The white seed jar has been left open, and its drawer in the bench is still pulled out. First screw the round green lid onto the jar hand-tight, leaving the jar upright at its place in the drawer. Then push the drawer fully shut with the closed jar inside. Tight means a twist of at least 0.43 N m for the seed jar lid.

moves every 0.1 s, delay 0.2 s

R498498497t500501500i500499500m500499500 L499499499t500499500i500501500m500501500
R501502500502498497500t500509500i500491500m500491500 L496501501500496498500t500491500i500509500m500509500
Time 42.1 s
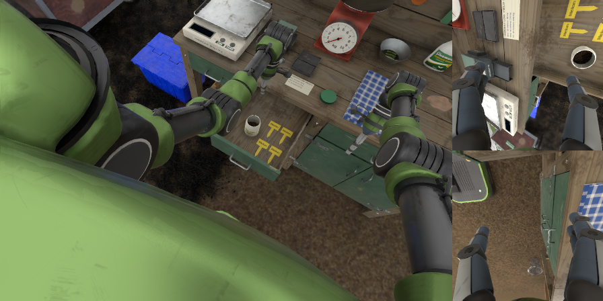C568 R616694343500600500554500584126t500425646i512574647m488574647e586608287 L541691412526588540453548426126t500575645i512426647m488426647e488629329

R506510504506494493500t500512500i500488500m500488500 L491503504500489496500t500488500i500512500m500512500
R512517510509489489500t500511500i500489500m500489500 L484507508499481493500t500489500i500511500m500511500
R516521514512485486500t500504501i500498501m500498501 L479509510499475491500t500492500i500506500m500506500
R518521518513482484500t500517502i500487502m500487502 L475510511498471490500t500490501i500507501m500507501
R518521519514480482500t500504500i500497500m500497500 L473511511497469489500t500497500i500503500m500503500
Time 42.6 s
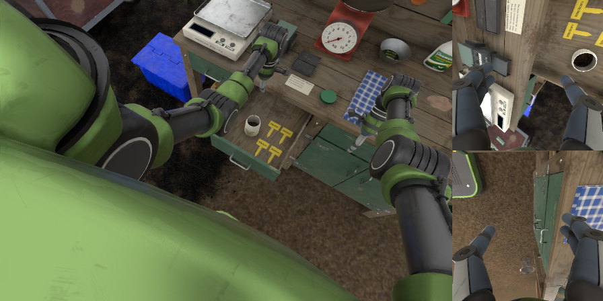C568 R619698346508599507546490588107t500437646i512561647m488561647e585610286 L537693414524587544466550420108t500563646i512438647m488438647e486630329

R517518522514478482500t500516501i500487501m500487501 L472511509496468489500t500491501i500507501m500507501
R515516522513477482500t500493498i500504498m500504498 L472511507495468489500t500478500i500517501m500517501
R512512523512476483500 L473510505494468489500t500496500i500503500m500503500
R510508523511476483500i500507498m500507498 L473510504493468489500t500507499i500496499m500496499
R506506522510475483500 L473511502492468489500
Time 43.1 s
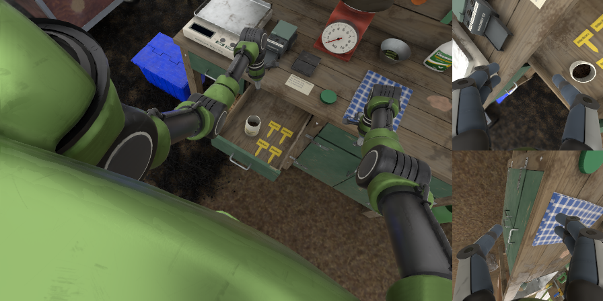C568 R627706356525593529516467593087t500449647i512553648m488553648e580616283 L527698418517586548509548412087t500551647i512447648m488447648e479633328

R503504522509474483500 L474510500492469489500
R500503522508474484500 L474510498491469489500t500503499
R497501521507474484500 L475509496490469489500
R493500521506474484500 L477508496489469488500
R490500520505473484500 L478508494488470488500
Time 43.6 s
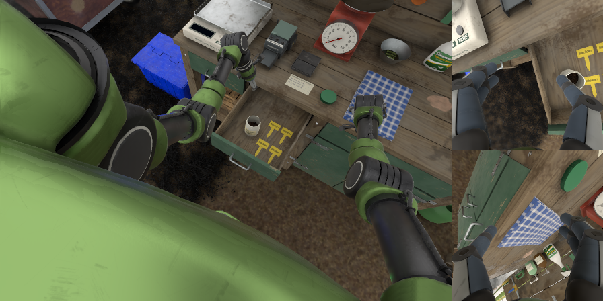C568 R630710367530580552473455585104t500439646i512560646m488560646e576623280 L516703419509589544555532423097t500558646i512443647m488443647e472636327

R487499519505473485500 L479508493488471488500
R484499518504473485500 L480507493487471488500
R481499516504473485500 L482506492487471488500
R478499515503473485500 L483505491486471487500
R476500513503473485500 L485503490485472487500
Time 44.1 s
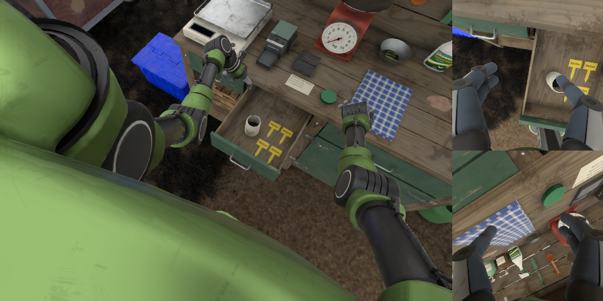C568 R625710378522569569429462560104t500439646i512560646m488560646e572627276 L506707417509595530590505457097t500558645i512443647m488443647e466639325

R474500512502472485500 L486502490485473486500
R473501509502473486500 L488501490485474486500
R473500507502475487500 L489500491486476487500
R475501504501479489500 L491499492487479488500
R479501503501483491500 L493498493489482490500
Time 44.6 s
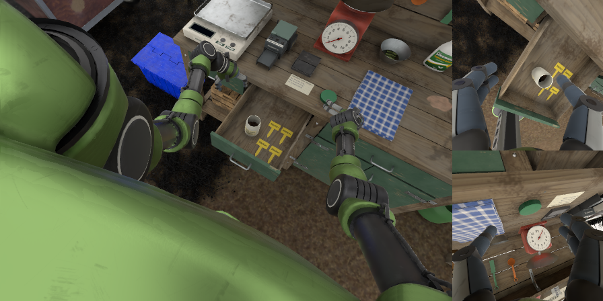C568 R615710384508564577407477528104t500439646i512560646m488560646e568632272 L500709413518597515598483494097t500558645i512443647m488443647e461641322

R485501501501488494500 L496498495493488493500
L498498497496493496500
L500499498499498498500
hold
R500498498500500500500
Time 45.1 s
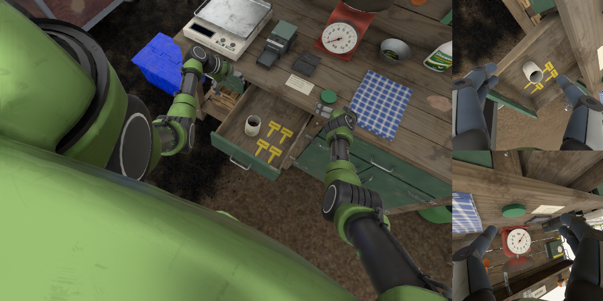C568 R607711386497562578401489504104t500439646i512560646m488560646e566635270 L498708411529596506593471521097t500558645i512443647m488443647e458643319

hold
hold
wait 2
R501498497 L500498498
R501497496 L500498497
hold
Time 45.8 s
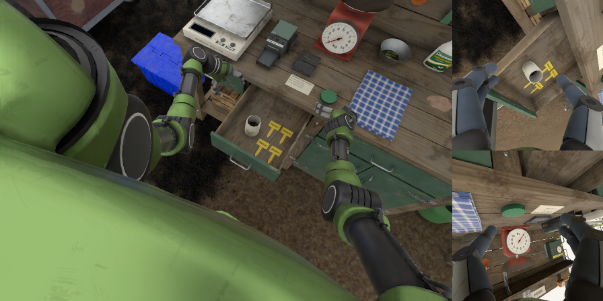C568 R607711386497563578401489504104t500439646i512560646m488560646e566635270 L498709411529595506593470521097t500558645i512443647m488443647e458643319

hold
L501498498
hold
hold
hold
hold
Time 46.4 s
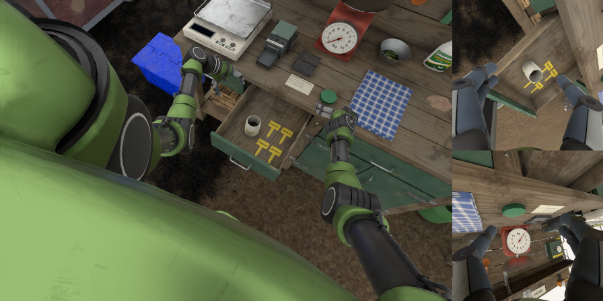C568 R607711385497562578401489504104t500439646i512560646m488560646e566635269 L498708411529595506593470521097t500558645i512443647m488443647e458643319

R500498498
Re500506499 Le500504501
Re499510497 Le500508500
Re498515495 L500498498e500511500
Re498516495 Le500512500
Re498518495 L500498499e500514500
R500498498e498520494 Le500516500
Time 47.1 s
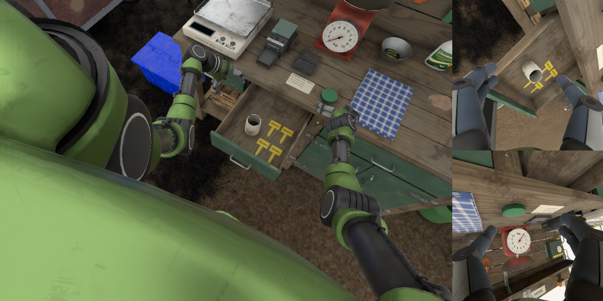C568 R607708385497562578401489504104t500439646i512560646m488560646e565636267 L498706411529595506593470520097t500558645i512443647m488443647e458643318

Re498522494 Le500518500
Re498524494 Le500520500
Re498525495 L500498499e501521501
Re498526495 Le501523501
Re499527496 Le501524502
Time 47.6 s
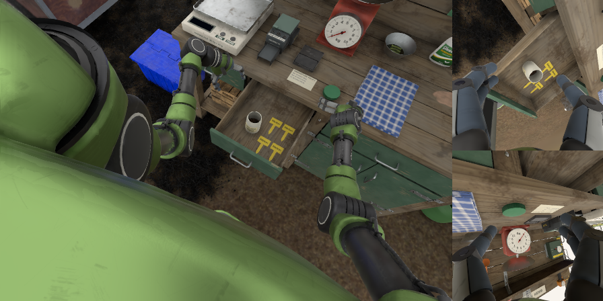C568 R607701385497563578401489504104t500439646i512560646m488560646e564639264 L498699411529595506593470521097t500558645i512443647m488443647e458644317

Re499528497 Le501525502
Re499528497 Le501525503
Re499528498 Le501525503
Re500527499 Le501525504
Re500527500 Le501524505
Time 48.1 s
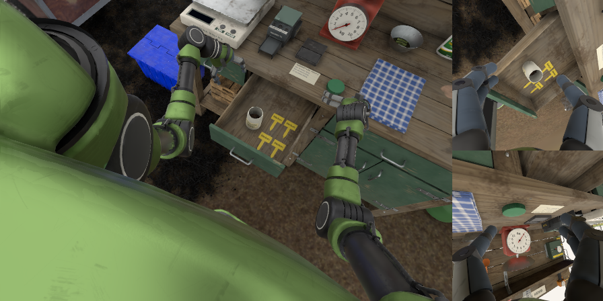C568 R607689385497563578401489504104t500439646i512560646m488560646e563640261 L498687411529595506593470521097t500558645i512443647m488443647e458643317

Re500526501 Le501524505
Re501526501 Le501523506
Re501525502 Le501523506
Re501525502 Le501523507
Re501525503 Le501523507
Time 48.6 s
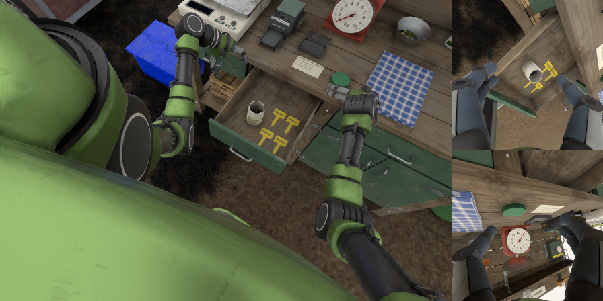C568 R607679385497563578401489505104t500439646i512560646m488560646e563641260 L498677411529595506593470521097t500558645i512443647m488443647e458643318

Re501525504 Le501523508
Re502524504 Le501522508
R500499499e502523505 Le501521509
Re502523505 Le501521509
Re502523505 Le501521509
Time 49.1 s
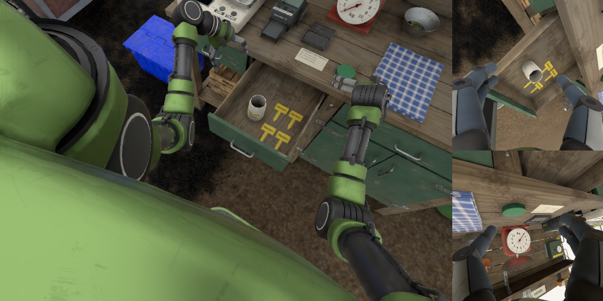C568 R607668385497562578401489505104t500439646i512560646m488560646e563641261 L498665411529595506593470521097t500558645i512443647m488443647e458642321

Re502521505 Le501519509
R500500498e502518505 L500499499e501516508
Re502514504 Le501513507
Re502511504 L500500498e501510506
Re502509504 Le501508505
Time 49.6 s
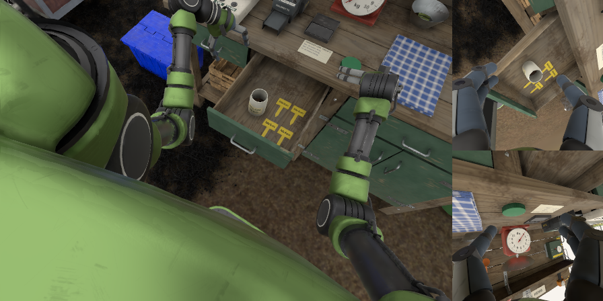C568 R607656385497563578401489505104t500439646i512560646m488560646e563639262 L498654411529595506593470521097t500558645i512443647m488443647e458639324

R500500499
Re501505503 Le501505504
hold
hold
hold
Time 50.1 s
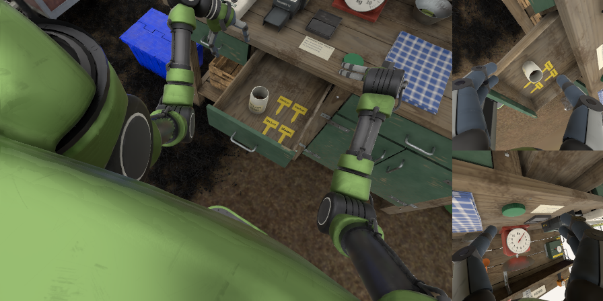C568 R607652385497563578401489505104t500439646i512560646m488560646e564639263 L498650411529595506593470521097t500558645i512443647m488443647e458639326

hold
R506504509
R512509520
R519515532
R522518539
R522519542
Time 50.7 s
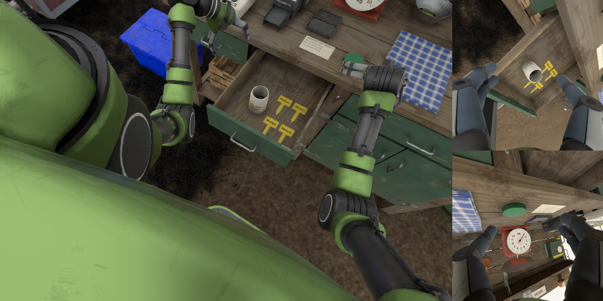C568 R608653388497562578401489504104t500439646i512560646m488560646e565637266 L498649411529595506593470521097t500558645i512443647m488443647e459639326

R519519540500500499500
R513517534
R507514527
R502508516
R500504507
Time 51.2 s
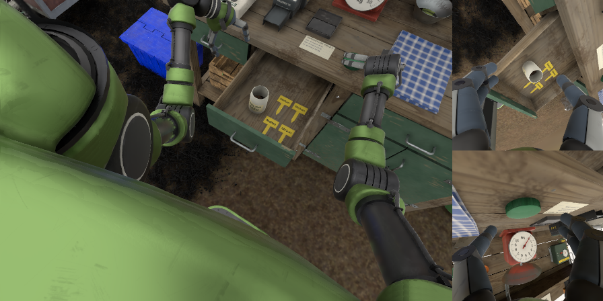C568 R616661404497563578401490504104t500439646i512560646m488560646e571623281 L498650411529595506593470521097t500558645i512443647m488443647e458639326

hold
hold
hold
R500503502t500504500i500495500m500495500
R501508506t500512500i500487500m500487500
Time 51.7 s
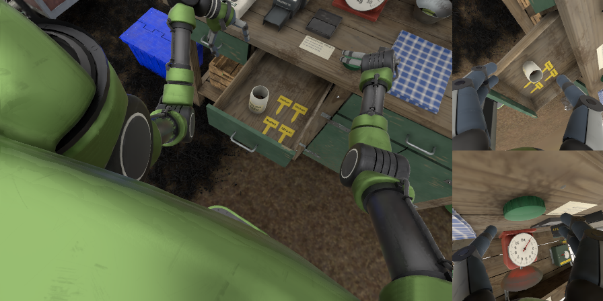C568 R617664410497563578401490504104t500439646i512560646m488560646e572618286 L498650411529595506593470521097t500558645i512443647m488443647e458639326

R501512509501500500500
R501514508t500511500i500487500m500487500
R500514505t500511500i500489500m500489500
R499512501t500503500i500497500m500497500
R499507498i500499500m500497500
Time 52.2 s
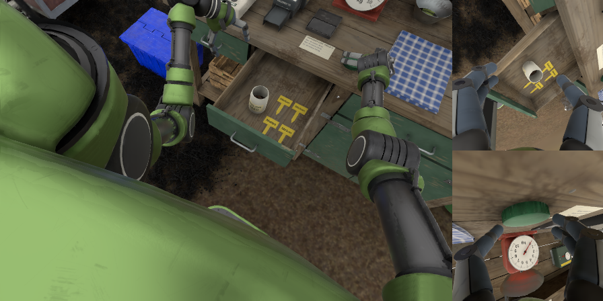C568 R618668414497562578401490504077t500452646i512546646m488546646e573611290 L498650411529595506593470521097t500558645i512443647m488443647e458639326

R499504496t500502500i500498500
Rt500506500i500495500m500496500
Rt500508500i500494500m500495500
hold
Rt500508500i500493500m500496500
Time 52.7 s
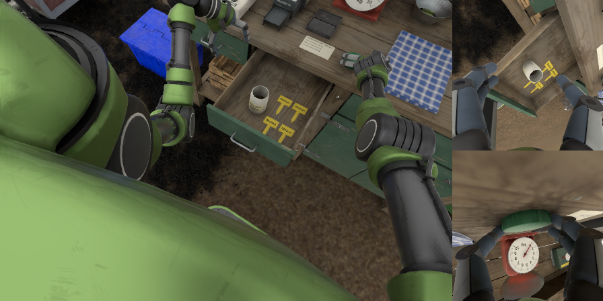C568 R618671415497562579401491504070t500455646i512543646m488541646e575602296 L498650411529595506593470521097t500558645i512443647m488443647e459639326

Ri500492500m500497500
Rm500497500
Ri500491500
hold
R496498495500499501500
R490491494500498501500
R485484492500496501500
R475478490500493501500
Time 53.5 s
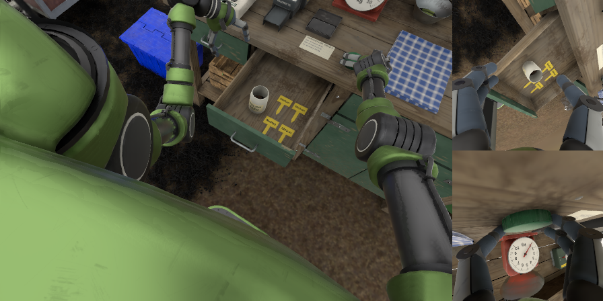C568 R618671415497562579401491504066t500456646i512543647m488535646e575603295 L498650411529595506593470521097t500558645i512443647m488443647e458639326

R462476487500489500500
R450481485500486500500
R442487484500484500500
R440494483501483500500
R438499483501483500500
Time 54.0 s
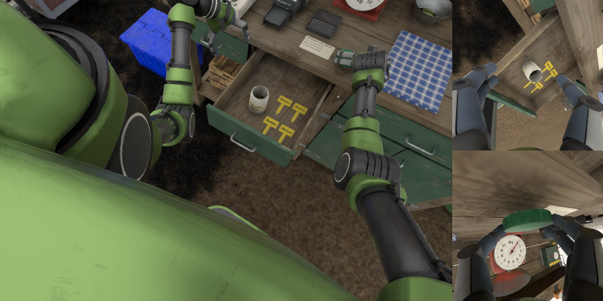C568 R605663411488562577401490493065t500457646i512544647m488535646e568622284 L498649411529595506593470521097t500558645i512443647m488443647e458639326

R439504483500483500500
R438506483500483500500
R439508483500482500500
R439509483500482500500
R440512484500483500500
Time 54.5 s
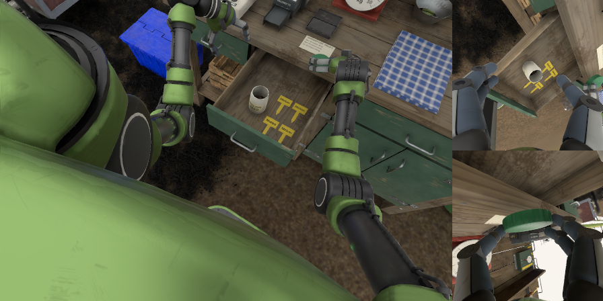C568 R579663404470563572405491469065t500457646i512544647m488535646e560633274 L498650411529595506593470521097t500558645i512443647m488443647e458639326

R441515484501483501500
R441518484501483501500
R443522484500484501500
R446524486500485500500
R451526487500486500500
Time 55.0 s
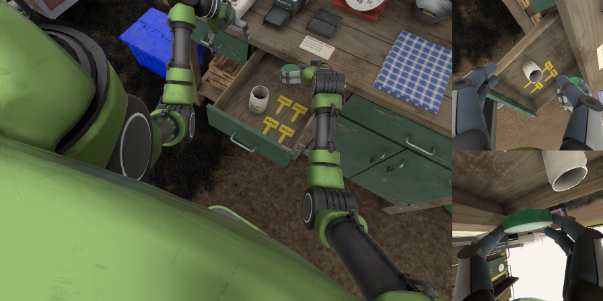C568 R555668398454563563415491448065t500457646i512544647m488535646e554639267 L498650411529595506593470521097t500558645i512443647m488443647e459639326

R459523489500488500500
R467520490500491500500
R478514493500494500500
R488507495
hold
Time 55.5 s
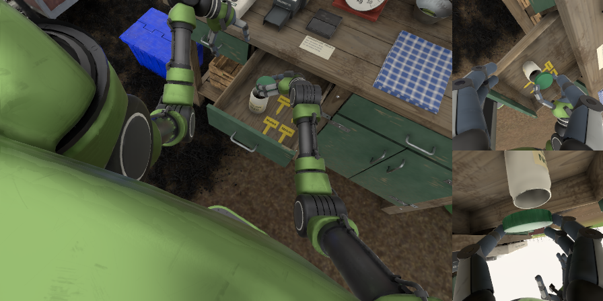C568 R532680392442563552428491431065t500457646i512544647m488535646e549640264 L498650411529595506593470521097t500558645i512443647m488443647e459639326

hold
R500499499
hold
R500500499
R501504500500500501500
R501509500
R501511500500500501500
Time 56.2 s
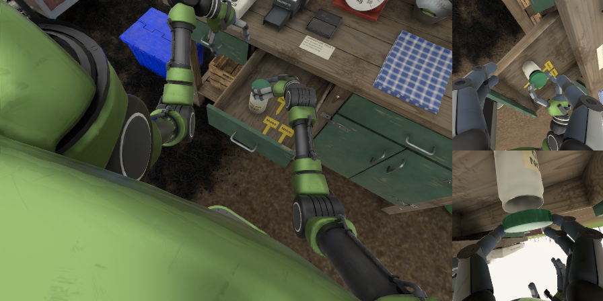C568 R529682391441563550430491429065t500457646i512544647m488535646e548641264 L498650411529595506593470521097t500558645i512443647m488443647e459639326

R501511499
R501509499
R501508499
R500507499
R500507499
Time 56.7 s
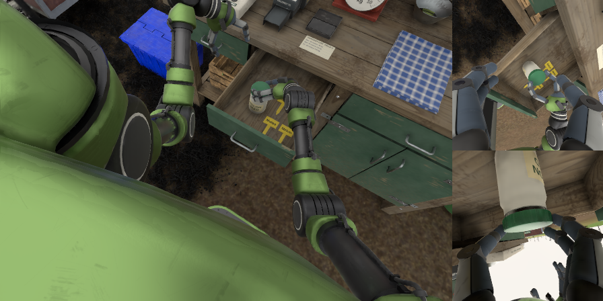C568 R529686392440562550430490429065t500457646i512544647m488535646e549640265 L498650411529595506593470521097t500558645i512443647m488443647e459639326

R500507498
R500506499
R500504499
hold
hold
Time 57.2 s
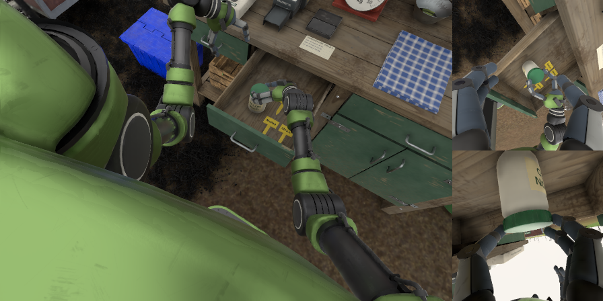C568 R529690392440562550430490429065t500457646i512544647m488535646e549640265 L498650411529595506593470521097t500558645i512443647m488443647e459639326

hold
hold
Rt500506499m500499500 L501500498500499501500
Rt500503500i500495500 L506505495500496502500
Rt500499500i500501500m500501500 L512512492499491504500
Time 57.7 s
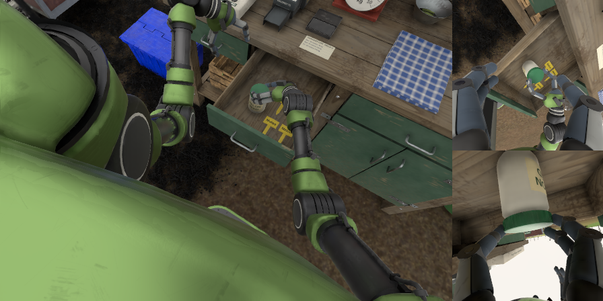C568 R529690392440562550430490429065t500457646i512544647m488535646e549640266 L498650411529595506593470521097t500558645i512443647m488443647e459639326

R501501498t500498500i500502500m500502500 L518519488498486506500
Rt500497500i500503500m500504500 L522523485497483508500
Rt500496500i500504500m500505500 L525526483497481509500
R500501498t500491500i500509500m500516500 L526528482497480509500
R500501498t500488500i500512500m500524500 L527528482496479509500
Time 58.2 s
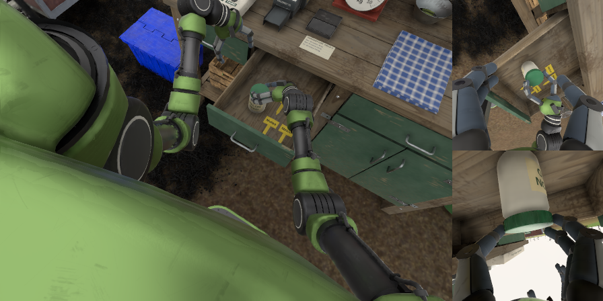C568 R529690392440562550430490429067t500456646i512546647m488535646e549640266 L502654409523597507592475532097t500558645i512443647m488443647e462642320

R500502498500499500500i500510500m500525499 L527529482496479508500
R500506498502497501500i500505500m500512499 L529531482495479508500
R501511497504495503500i500499500m500501500 L530532481495480507500
R502518496507495503500m500496501 L532533479495482506500
R503523495509496503500 L532533479496485505500
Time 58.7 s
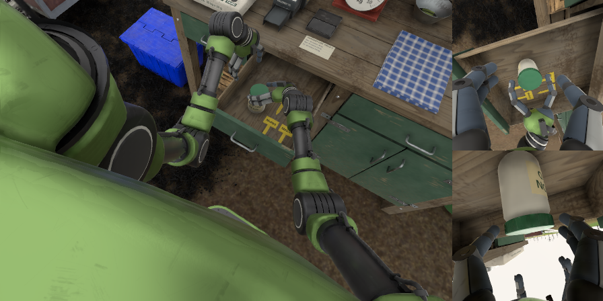C568 R529691392439562550431490428099t500443646i512559647m488561646e549639266 L514668401507600505578491562097t500558645i512443647m488443647e468645311

R503525495510498502500m500497500 L529529481497490503500
R503524495509501501500 L523524484
R503520496507503499500 L514515489
R502516496505504498500
R501510496 L502501497
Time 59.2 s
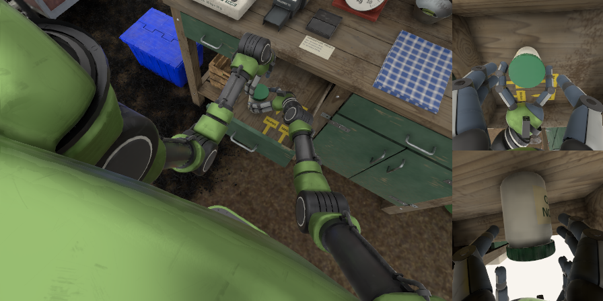C568 R529701391434553553436496424096t500443646i512557647m488556647e550639267 L526682393500600500565500576097t500558645i512443647m488443647e472646307

hold
hold
hold
hold
hold
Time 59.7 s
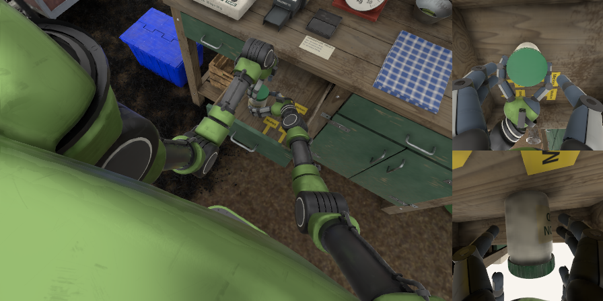C568 R530705390437552557433500426096t500443646i512557647m488556647e550639266 L528684392500600500565500576097t500558645i512443647m488443647e473647306

hold
R499498499
L500499500
hold
hold
R500498499
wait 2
Rt500504500i500497500m500496500 L499504499t500495500i500503500m500503500
Ri500496500m500495500 L499508499i500504500m500504500
Rt500504500m500495500 L499512498t500495500i500504500m500504500
Rt500504500i500496500m500495500 L499513499t500495500i500504500m500504500
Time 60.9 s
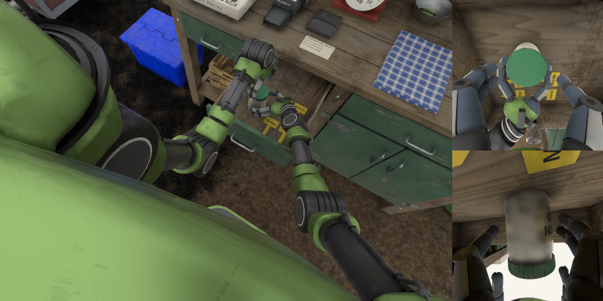C568 R530705390437552557433500426095t500443646i512556647m488555647e550639267 L528684392500600500565500576096t500557645i512443647m488443647e473647306

Rt500504500i500496500m500495500 L499512499t500495500i500504500m500504500
Rt500504500i500496500m500495500 L499510499t500495500i500504500m500504500
Rt500505500i500496500m500495500 L500506499t500495500i500504500m500504500
Rt500505500i500496500m500495500 Lt500495500i500505500m500505500
Rt500505500i500496500m500495500 Lt500495500
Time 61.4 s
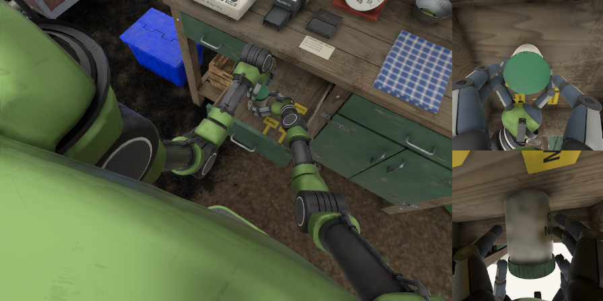C568 R530705390437552557433500426083t500449646i512551647m488548647e550639267 L528689392500600499565500576084t500550645i512449647m488449647e472647305

Rt500505500i500496500m500501500 Lt500495500i500505500m500505500
Rt500505500i500495500 Lt500500501i500505500m500505500
Rt500499500m500501500 Lt500501500i500505500m500505500
Rt500498500i500495500 Li500500499m500500499
Rt500505500i500497500m500497500 Lt500490499i500506500m500506500
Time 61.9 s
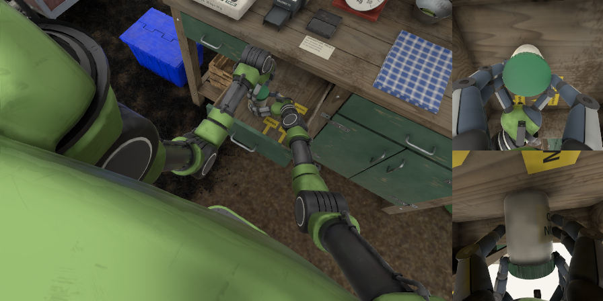C568 R530705390437552557433500426072t500456646i512545647m488546647e550639267 L528690392500600500565500576072t500544645i512455647m488455647e472647305

Rt500516498i500491499m500489500 Lt500479497i500513499m500512499
Rt500525496i500484498m500482499 Lt500472495i500519498m500519498
Rt500525495i500480497m500480498 L500499499500506500500t500475495m500520497
Rt500526494i500478496m500478497 L500499499500516500500t500474495i500522497m500522497
L500499499500527500500t500475495
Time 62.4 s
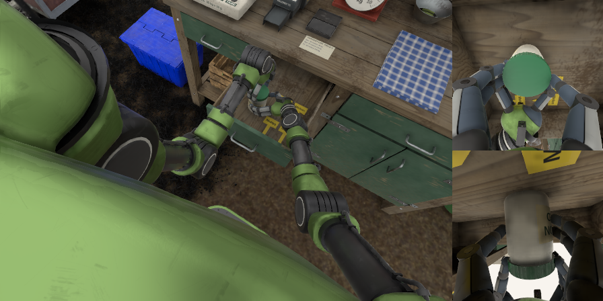C568 R530705390437552557433500426068t500459645i512543647m488545647e550639267 L528690392500600500565500576067t500542645i512457646m488457646e472647305

Rt500525495 L500499499501537500500
L500499499501545500500
L500499499500549500500
L500499499500551500500
L500499500500551499500
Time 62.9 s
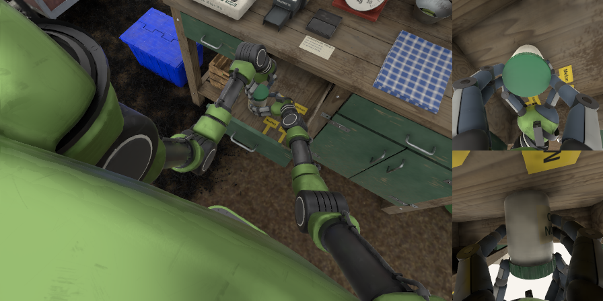C568 R530705390437552557433500426067t500459645i512542647m488545647e550639267 L528690392499600500589501545067t500541645i512458647m488457646e472646308

L500499500500552499500
L500499500500552499500
L500499500500551500500
L500499500500550500500
L500499500500545500500
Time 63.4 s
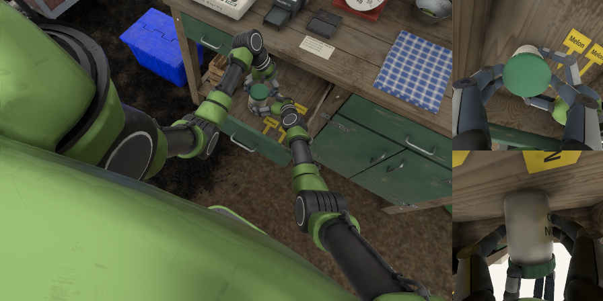C568 R530705390437552558433500426067t500459645i512542647m488545647e550639267 L528691392500600500596500471067t500541645i512458647m488457646e474641318

L500499499500539500500
L500499499500529500500
L500499499500517501500
R499498497
L500498500
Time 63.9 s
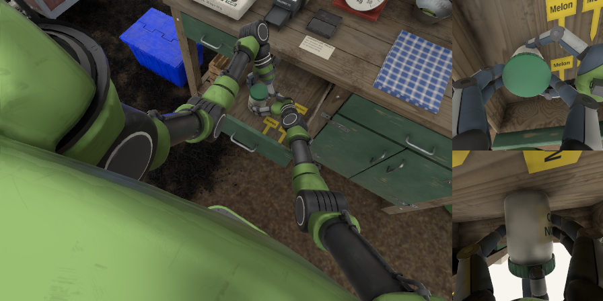C568 R530705390437552557433500426067t500459645i512542646m488545646e550639267 L527691392501600500561500420067t500541645i512458647m488457646e479634327

hold
L500498500500500500500
Lt500481497i500516498m500517498
Lt500493500i500506500m500506500
Lt500501500i500499500m500499500
L500499500500499500500t500502500i500498500m500498500
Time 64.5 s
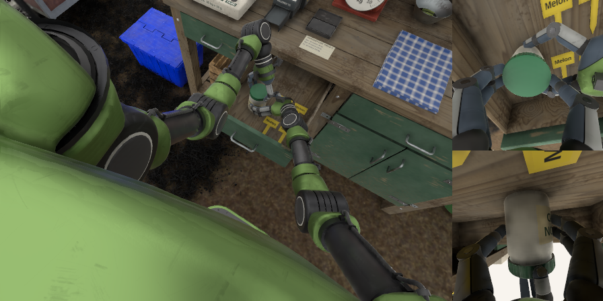C568 R530705390437552557433500426067t500459645i512542646m488544646e550639267 L527691392500600500555500417067t500542645i512458647m488457646e480633328

L500499500500497500500t500502500i500496500m500496500
L500499499500489500500t500503500i500495500m500495500
L500499499500480500500t500509500i500493500m500493500
L500499498500468500500t500509500
L500499498500459500500t500506500
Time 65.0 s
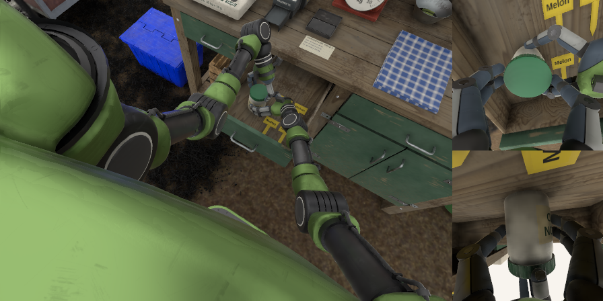C568 R530705390437552557433500426067t500459645i512542646m488544646e550639267 L528691392500600500557500418074t500546645i512455647m488455647e480633328

L500499498500453500500t500501500
L500499498500451500500
L500499498501449500500
L500499498501449500500
L501499498501449500500
